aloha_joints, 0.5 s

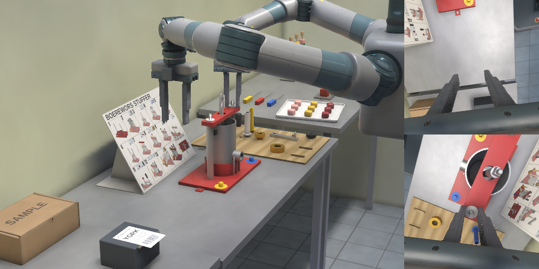R joints 106 26 -108 96 -77 79 -37, 622 -110 231, 0 -1 -100, 97 24 0, 27. L joints 121 53 -116 99 -72 87 -51, 598 370 314, 0 0 -100, -100 3 0, 57. Torso joints 703. Camera -261 1982 884, 41 -85 -32, -90 -43 0
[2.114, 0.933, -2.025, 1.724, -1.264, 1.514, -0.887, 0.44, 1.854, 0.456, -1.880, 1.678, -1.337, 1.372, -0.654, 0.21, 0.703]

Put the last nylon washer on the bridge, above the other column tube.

[2.113, 0.932, -2.025, 1.723, -1.264, 1.514, -0.888, 0.44, 1.851, 0.460, -1.882, 1.685, -1.348, 1.362, -0.641, 0.31, 0.703]
